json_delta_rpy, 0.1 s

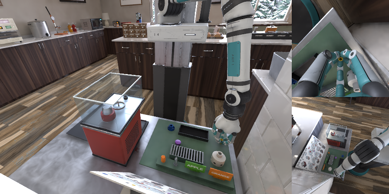R 424 361 29, 0 0 -100, 100 -4 0, 8, tips 0 -11 147, 11 -3 146, 8 10 146, -7 9 146, -11 -3 146. Base. Camera 976 197 576, -79 -32 -53, -35 93 -4

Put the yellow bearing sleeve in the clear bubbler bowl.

{"arm": {"position": {"x": 0.0, "y": -0.2, "z": 0.8}, "grip": 0.00, "thumb": {"thumb_x": 0.0, "thumb_y": 0.7, "thumb_z": -1.1}, "index": {"index_x": -1.3, "index_y": 0.0, "index_z": -1.3}, "ring": {"ring_x": 0.0, "ring_y": -1.0, "ring_z": -1.0}, "little": {"little_x": 1.0, "little_y": 0.5, "little_z": -1.1}}}
